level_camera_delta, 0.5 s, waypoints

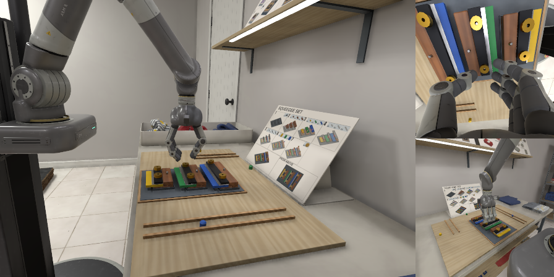R -72 240 779, 0 100 1, -100 0 -5, 30, tips 0 -28 176, 30 26 178, 0 25 178, -30 26 178. Base. Camera 341, 1 23 97, 100 -4 0

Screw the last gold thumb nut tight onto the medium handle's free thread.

R501529500499497499501t500500501i500500500m500500500r500500499 B500500500
